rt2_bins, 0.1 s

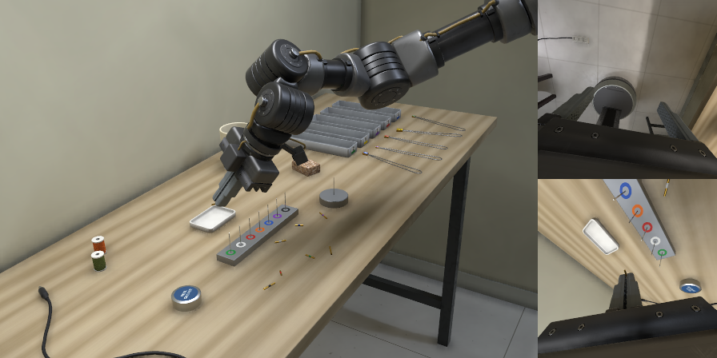R 587 -666 102, 23 -53 -82, 35 83 -44, 2. L 510 -53 223, 0 0 -100, 0 -100 0, 110. Camera 1218 -20 562, -69 -58 -43, -63 78 -5

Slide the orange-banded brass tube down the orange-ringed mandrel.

0 123 132 127 110 147 157 255 128 128 128 128 128 128 0
